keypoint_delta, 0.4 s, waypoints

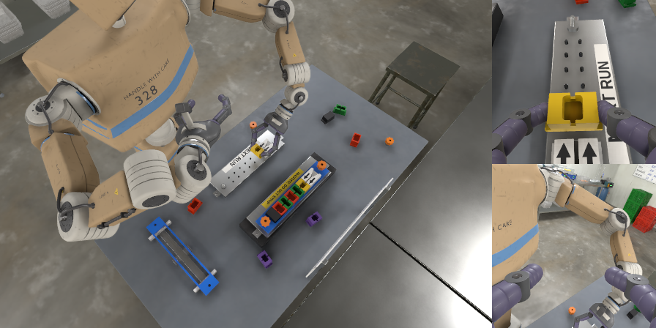R -89 565 469, 6 27 96, 97 -24 1, 55, tips 0 -36 146, 0 35 147. L 48 997 608, -54 64 -54, -71 0 70, 34, tips 0 25 145, 0 -26 146. Base. Camera 1062, 0 88 48, 100 0 0

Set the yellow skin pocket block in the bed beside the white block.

R500500500496501500504499500t500499500i500501500 L499518502514501489493501511t500469486i500546474 B500500500
